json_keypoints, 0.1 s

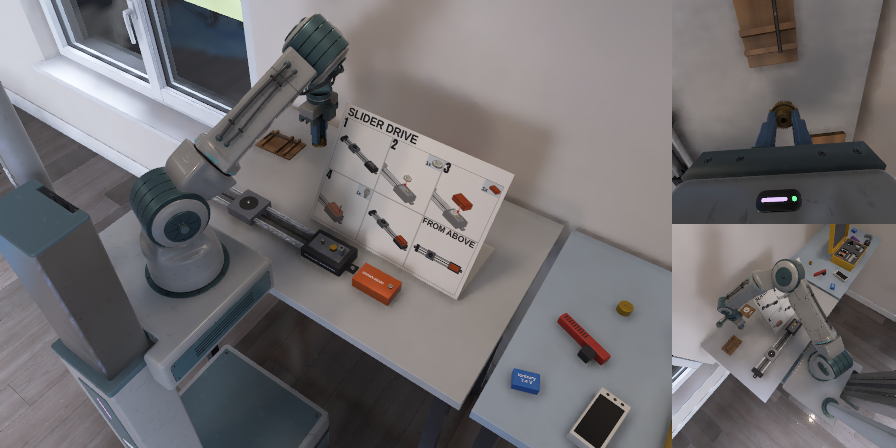R 615 82 80, -1 1 -100, 100 -2 -1, 21. Base. Camera -325 -625 960, 57 39 -72, 57 -82 0
{"arm": {"points": [615.6, 81.6, 200.2, 594.3, 82.6, 80.3, 635.0, 81.8, 80.0]}, "base": [0.0, 0.0, 0.000]}

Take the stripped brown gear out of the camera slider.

{"arm": {"points": [629.9, 76.8, 168.1, 620.1, 77.5, 48.0, 640.4, 77.2, 48.1]}}
